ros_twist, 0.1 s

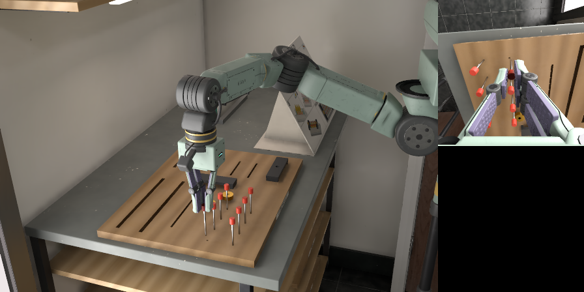R 712 309 115, 0 0 -100, 96 -27 0, 9. Base. Camera 507 1245 690, 16 -89 -42, -99 -16 -3

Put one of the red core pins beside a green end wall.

twist: {linear: {x: 0.131, y: -0.060, z: 0.092}, angular: {x: -0.08, y: -0.01, z: -1.24}}
gripper: {position: 0.000}
cmd_vel: {linear: {x: 0.000, y: 0.000}, angular: {z: 0.00}}
